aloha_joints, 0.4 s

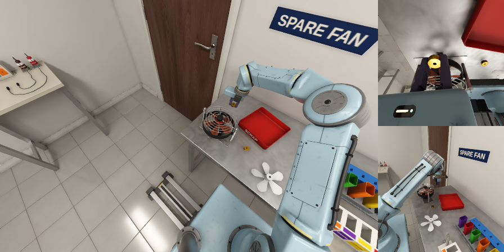R joints -16 54 44 76 -59 77 -147, 539 385 116, -1 1 -100, 16 -99 -1, 23. Torso joints 485. Camera -7 232 661, 42 38 -83, 67 -74 0
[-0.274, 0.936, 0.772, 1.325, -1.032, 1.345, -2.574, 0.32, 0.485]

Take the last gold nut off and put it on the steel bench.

[-0.264, 1.052, 0.702, 1.334, -1.040, 1.192, -2.337, 0.00, 0.485]
